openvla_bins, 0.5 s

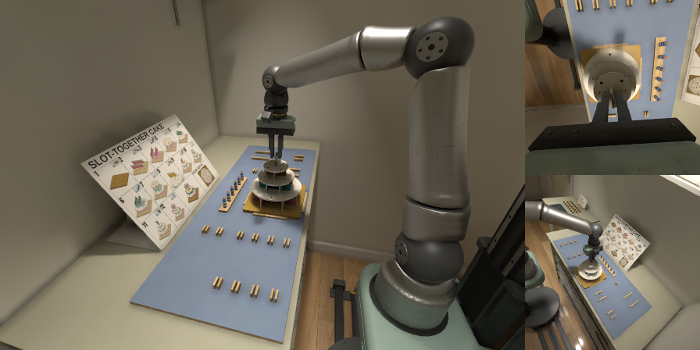R 43 -66 773, 3 87 50, -97 -10 23, 13. Base. Camera 518, -3 -86 -50

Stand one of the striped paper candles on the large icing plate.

77 136 116 137 129 126 57 128 128 128
